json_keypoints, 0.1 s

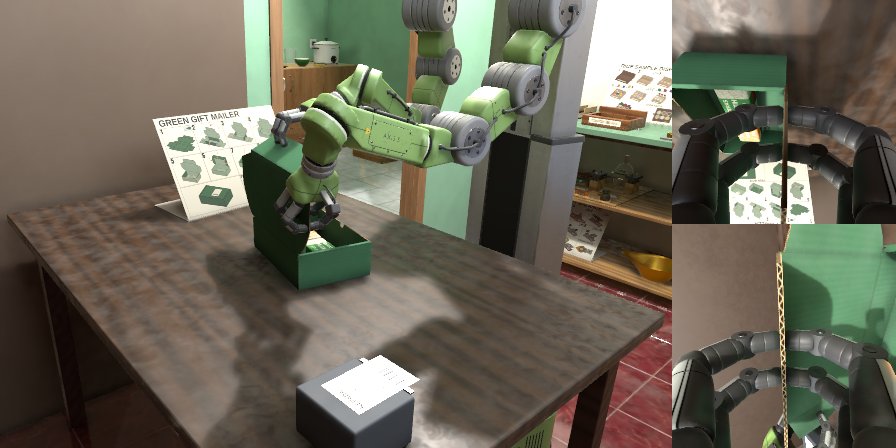R 560 -63 267, 86 1 -51, -51 -1 -86, 0, tips 18 -8 130, 18 6 130, -18 6 130, -18 -8 130. L 590 135 157, -2 -47 -88, 100 1 -2, 0, tips 19 7 130, 18 -6 130, -18 -6 130, -18 8 130. Base. Camera 1003 1071 544, -43 -83 -35, -89 45 2
{"right": {"points": [456.6, -64.3, 328.3, 564.7, -63.3, 275.4, 554.5, -63.4, 258.2], "thumb": [18.1, -8.0, 130.0], "index": [18.4, 5.9, 129.9], "middle": [-18.4, 5.9, 130.1], "ring": [-18.4, -8.4, 130.3]}, "left": {"points": [592.3, 191.5, 263.3, 600.5, 135.2, 157.1, 580.5, 135.0, 157.6], "thumb": [19.0, 7.5, 129.8], "index": [18.4, -6.5, 130.1], "middle": [-18.4, -6.5, 130.3], "ring": [-18.4, 7.7, 130.4]}, "base": [0.0, 0.0, 0.000]}

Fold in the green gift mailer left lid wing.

{"right": {"points": [468.2, -64.6, 344.7, 569.9, -63.7, 280.2, 557.8, -63.8, 264.2], "thumb": [18.2, 4.7, 121.0], "index": [18.4, -13.4, 115.1], "middle": [-18.4, -13.5, 115.9], "ring": [-18.4, 13.7, 114.5]}, "left": {"points": [592.7, 192.2, 264.0, 601.1, 135.9, 157.8, 580.9, 135.7, 158.3], "thumb": [18.8, -4.3, 120.9], "index": [18.4, 13.9, 115.1], "middle": [-18.4, 14.1, 114.4], "ring": [-18.4, -13.5, 114.5]}, "base": [-0.1, 0.0, 0.000]}
